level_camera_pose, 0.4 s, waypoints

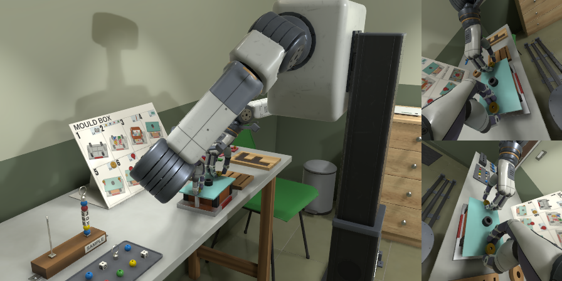R 32 496 1218, 0 100 1, -82 1 -58, 29, tips 15 25 124, 24 69 126, 7 69 126, -10 41 63, -22 40 57. L -39 495 1079, 1 100 -1, -14 0 -99, 29, tips 15 -25 124, 23 -69 126, 6 -69 126, -10 -40 62, -22 -40 55. Base. Camera 574, 0 30 95, 100 -1 0
R508624554500600501418501442029t500500500i500500500m500500500r500500500l500500500 L490624520501600499486500401029t500500500i500500500m500500500r500500500l500500500 B500500500

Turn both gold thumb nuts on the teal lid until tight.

R508624555500600500488500401029m500499500r500500502l500500501 L490624520500600500564500424028t500501500i500501500r500500503l501500503
